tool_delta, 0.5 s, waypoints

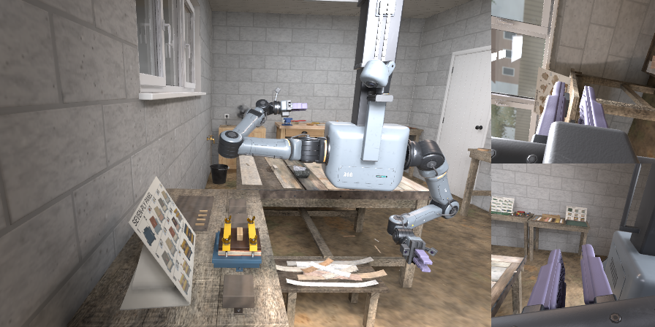R 295 66 1487, 100 -5 2, 0 -30 -95, 22. L 650 578 914, -14 1 -99, -1 100 1, 20. Base. Camera 597, 1 24 97, 100 -3 0

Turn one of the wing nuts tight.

R557612532470504555500 L500500500 B500500500
